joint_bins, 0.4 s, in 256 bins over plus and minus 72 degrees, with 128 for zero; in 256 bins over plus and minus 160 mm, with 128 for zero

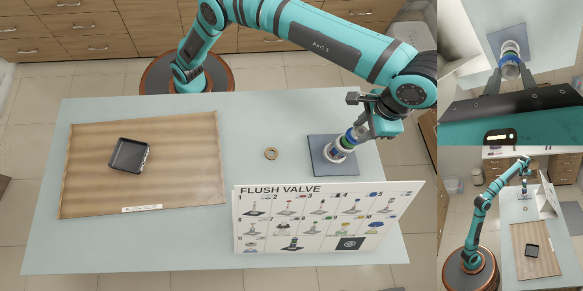R joints -7 23 57 0 100 -45, 868 96 1077, 0 -1 -100, -78 62 0, 39. Base. Camera 868 -363 1688, -31 20 -93, 60 80 -3

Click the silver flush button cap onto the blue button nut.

128 128 129 128 127 128 148 128 128 128
